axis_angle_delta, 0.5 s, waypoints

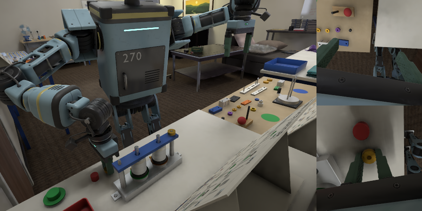R 423 -313 15, 0 0 -100, -98 -18 0, 24. L 395 298 313, 0 0 -100, 0 -100 0, 110. Base. Camera 900 -379 462, -78 44 -45, 51 86 -4

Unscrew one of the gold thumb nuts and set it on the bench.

right position: 0.0 0.0 -0.2; rotation: 0.01 -1.00 -0.03 0.2; gripper: 4.5
left position: 0.0 0.0 0.0
base: 0.0 0.0 0.0
